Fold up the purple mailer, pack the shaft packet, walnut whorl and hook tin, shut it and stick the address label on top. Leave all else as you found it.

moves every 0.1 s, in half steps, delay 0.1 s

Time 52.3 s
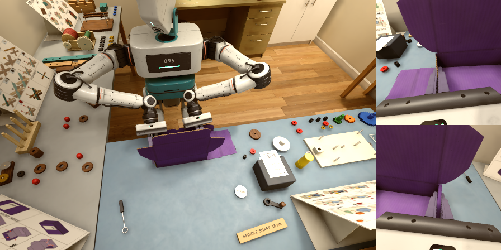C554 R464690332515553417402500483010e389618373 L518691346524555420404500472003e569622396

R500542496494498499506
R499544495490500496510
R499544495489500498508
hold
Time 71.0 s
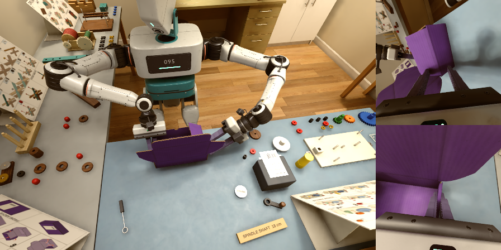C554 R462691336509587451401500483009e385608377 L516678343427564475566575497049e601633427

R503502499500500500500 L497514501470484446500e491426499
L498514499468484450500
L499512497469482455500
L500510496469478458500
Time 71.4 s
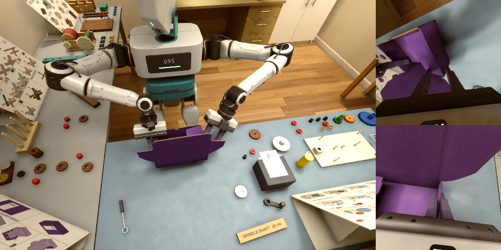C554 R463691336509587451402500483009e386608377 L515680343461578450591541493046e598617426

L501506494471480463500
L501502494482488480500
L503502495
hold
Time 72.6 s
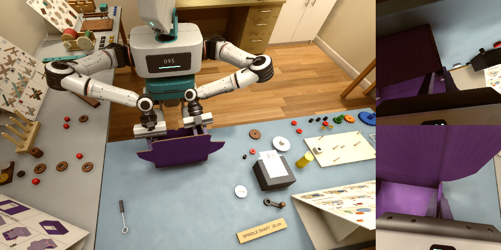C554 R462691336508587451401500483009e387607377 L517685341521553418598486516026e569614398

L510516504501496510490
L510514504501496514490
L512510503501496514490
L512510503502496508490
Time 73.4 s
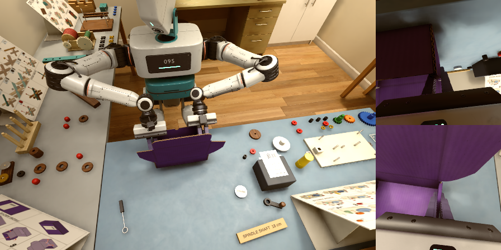C554 R463691336509587451401500483009e386608377 L518685342513553416599501517014e577617402

hold
hold
L504510500503498495494
L504510500505498496495
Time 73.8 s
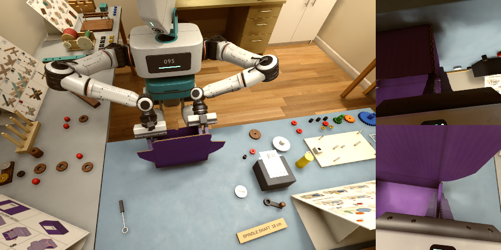C554 R463691336509587451401500483009e386608377 L519685342514553416598501517009e577617402

hold
hold
L500506500501500505500
L500502500502500513500
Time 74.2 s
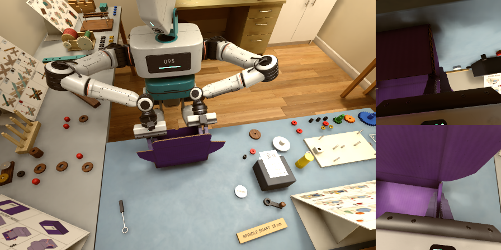C554 R463691336509587451401500483009e386608377 L519685342515553417598500517009e576616401

L500500500500500516500
L500498500499500521500
L498498499
hold
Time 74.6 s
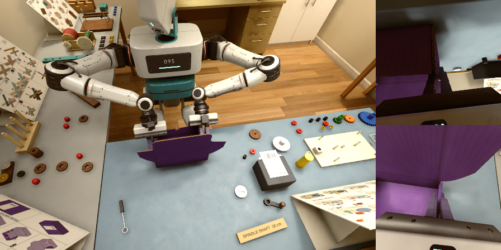C554 R463690336509587451401501483009e386607377 L519685342511553416598508518010e579618403

L498500499502502501500
L498500499503502495500
L498500499502502492500
L500502500502500492500
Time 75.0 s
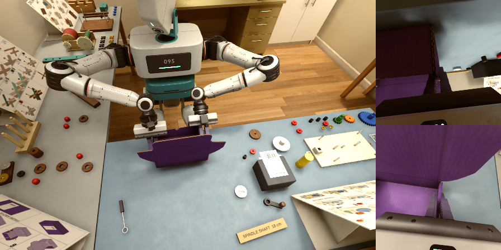C554 R463691336509587451401500483009e387607377 L519685342514554417598503518009e578617403

L500502500
hold
L500502500503500499500
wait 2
R487496476500498500506 L486496480502498501506
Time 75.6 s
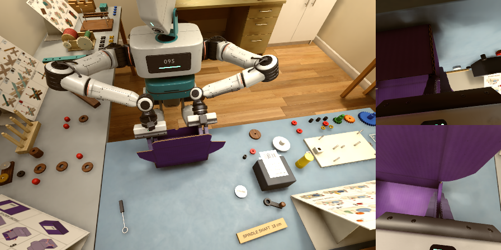C554 R463691336509587451401500483009e386607377 L519685342515554417598500518009e576616402

R474490454500496500500 L475490461502496501500
R470490449498496499500 L471492456501494498500
R474494454497496501500 L474496463500496500500
R479496461 L479500469500496500500
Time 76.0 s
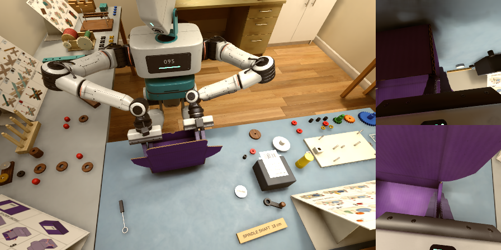C554 R458689328510587452402501481009e382609379 L514684335517554418598499519009e571616398

R482500468497498501500 L482502472
R487506478 L488508481500498500500
R492510486 L493514489
R497508493 L498526496
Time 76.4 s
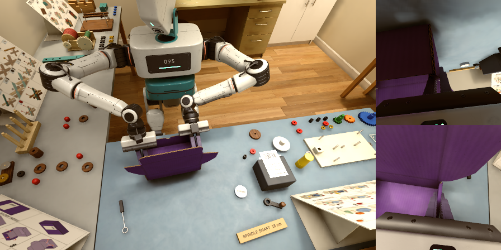C554 R454690321511587452402500479009e379610379 L510685329518554418598500521009e566617395

L500536500
L501546503503498499506
R500502500500498500500 L502552501500498500500
L503550499498498499506
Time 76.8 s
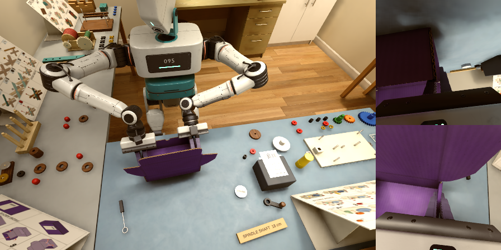C554 R454691321511586451402500479009e379611379 L510687328518553417598500521010e565620394

R503502499500498500506 L503542499497498498500
L504540498
R503502499500500500515 L504542498492498498510
L505542496489498498508
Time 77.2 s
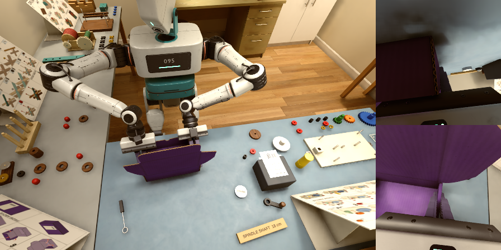C554 R454691321511586451402500479009e379611379 L509691328518554418598500521010e564621394

hold
hold
hold
hold
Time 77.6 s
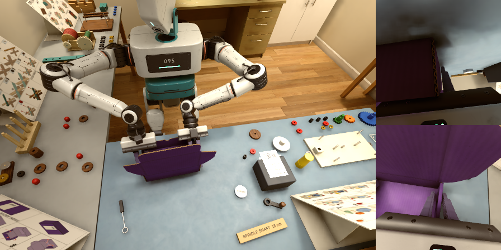C554 R454691321511586451402500479024e380611379 L509692329516556419598502521018e565622394

L508530495485496491500
L508518495488496493500
L508504498493496493506
L507486497490496494500
L505472496489498495500
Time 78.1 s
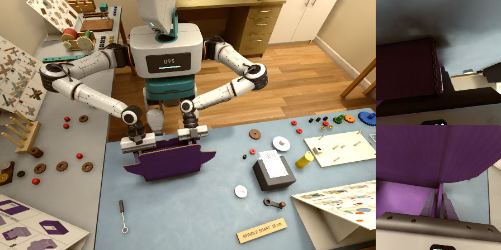C554 R454691321511586451402500479024e379611379 L509692329517558420598501521018e565621394

L501476498
hold
L500498500498500499500
hold
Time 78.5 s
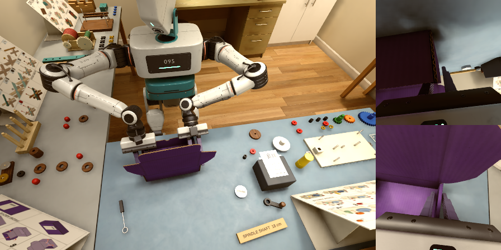C554 R454691321511586451402500479024e379611379 L510688329518555418598500522024e565619394

hold
hold
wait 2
R496470510511500502500 L497476520518500504500
R494438522518502504500e504462512 L493450542538500507500
